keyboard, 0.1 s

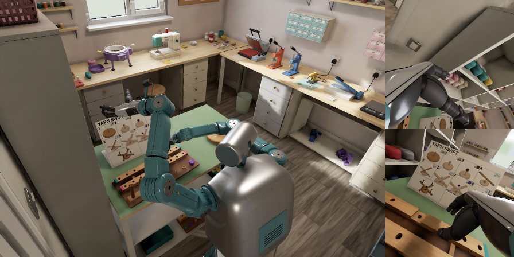R -161 1018 1109, -36 92 -16, -66 -13 74, 49, tips 15 15 124, 21 79 125, 4 79 125. L -288 490 818, -59 7 80, 74 -34 58, 96, tips 15 12 123, 21 -106 124, 4 -106 125. Base. Camera 1120, 2 60 80, 100 -3 0

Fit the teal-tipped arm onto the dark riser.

R> a4 f5 s2
